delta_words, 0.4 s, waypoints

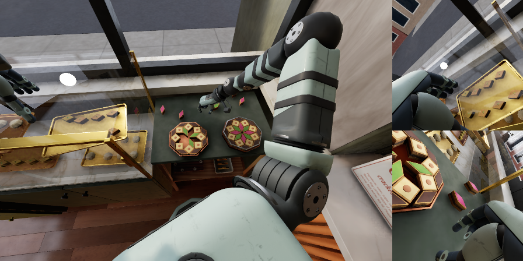R 48 562 461, 0 100 4, -98 -1 19, 21, tips 12 16 105, 13 63 105, 5 36 62, -8 33 55. L -352 223 209, 0 100 0, 50 0 -87, 81, tips 13 10 103, 18 -89 104, 3 -89 105, -11 -90 102. Base. Head -30 58. Camera 616, 0 85 53, 100 0 0

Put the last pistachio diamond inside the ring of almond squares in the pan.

R right 63 down 12 away 70 tipnear 1 cw 26 open 1t500500500m500500500r500500500 L right 0 B500500500
